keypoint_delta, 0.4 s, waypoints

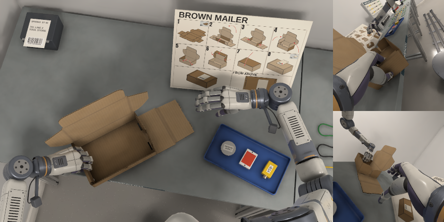R 126 1141 404, -71 70 -3, -70 -71 -2, 87, tips 15 -5 124, 21 95 126, 4 99 126, -13 99 122, -28 96 107. L -282 1211 232, 28 96 9, -91 30 -29, 3, tips 17 -40 122, 22 -59 125, 4 -57 124, -13 -54 122, -27 -55 109. Camera 1245, -1 94 33, 100 1 0

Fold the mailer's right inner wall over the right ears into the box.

R498520498476480501510505503t500507501i500488500m500489499r500488500l500489503 L473521486551482524540477519t503472486i498520492m500507497r501505498l500501500
